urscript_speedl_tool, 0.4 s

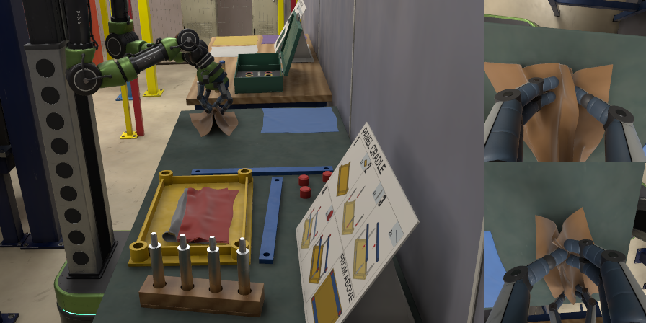R -124 576 1786, 0 100 0, -100 0 5, 0, tips 0 -6 142, 12 7 144, -12 7 144. L -117 652 1959, -1 100 0, 100 1 -5, 16, tips 0 14 143, 12 -17 145, -12 -20 146. Base. Camera 668, -2 40 92, 100 4 0

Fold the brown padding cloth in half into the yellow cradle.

speedl(in_tool([0.000, -0.001, 0.000, 0.00, 0.00, 0.00]), a=5) # right
rq_move(255) # right
set_thumb([0.000, 0.000, 0.000]) # right
set_index([0.000, 0.000, 0.000]) # right
set_middle([0.000, 0.000, 0.000]) # right
speedl(in_tool([0.000, 0.000, 0.004, 0.00, 0.00, 0.00]), a=5) # left
rq_move(255) # left
set_thumb([0.000, -0.019, -0.006]) # left
set_index([0.000, 0.019, -0.004]) # left
set_middle([0.000, 0.018, -0.005]) # left
set_base([0.000, 0.000, 0.000])
